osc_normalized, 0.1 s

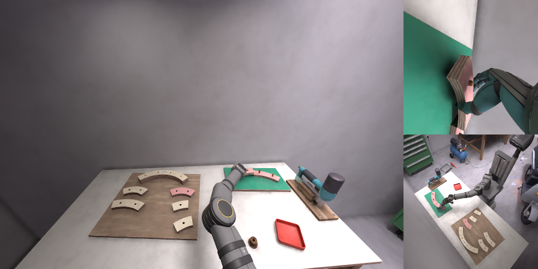R 708 -162 51, 23 -67 -71, 94 33 0, 38, tips 13 15 104, 18 66 105, 4 66 105. Base. Camera 32 152 670, 90 -6 -44, -7 -100 0

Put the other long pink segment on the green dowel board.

[0.000, 0.000, -0.008, 0.000, 0.000, 0.000, 0.43, 0.000, 0.000, 0.000, 0.000, 0.000, 0.000, 0.000, 0.000, 0.000, 0.000, 0.000, 0.000]
